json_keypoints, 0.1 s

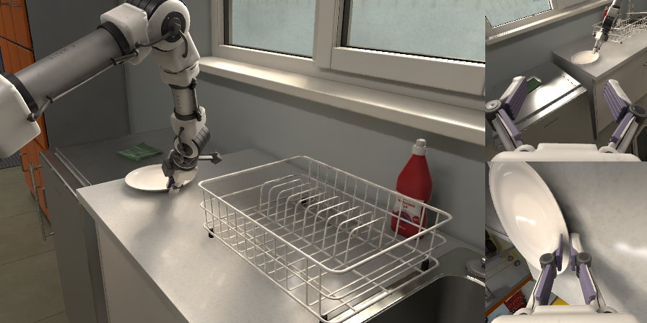R 612 -304 932, 40 47 -79, -52 -59 -61, 9. L 518 369 1212, 38 -92 -7, -90 -35 -25, 96. Camera -359 -812 1417, 89 28 -36, 31 -95 0
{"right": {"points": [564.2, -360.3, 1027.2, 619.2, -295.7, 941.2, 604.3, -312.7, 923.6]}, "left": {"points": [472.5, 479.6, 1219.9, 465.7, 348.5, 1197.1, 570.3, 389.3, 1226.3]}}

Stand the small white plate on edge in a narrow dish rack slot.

{"right": {"points": [564.8, -358.2, 1034.4, 616.5, -298.1, 943.7, 605.9, -310.2, 931.9]}, "left": {"points": [472.6, 479.8, 1219.9, 465.8, 348.6, 1196.9, 570.4, 389.4, 1226.2]}}
